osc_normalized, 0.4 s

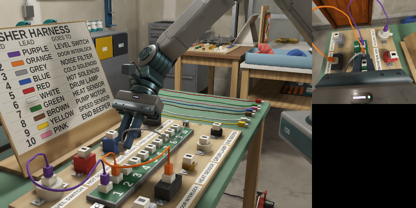R 681 162 101, 37 58 -72, 85 -53 0, 13. Base. Camera 672 871 417, -9 -95 -30, -100 9 0

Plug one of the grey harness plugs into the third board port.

[-0.003, 0.002, -0.037, 0.014, -0.001, -0.012, 1.00, 0.000, 0.000, 0.000]
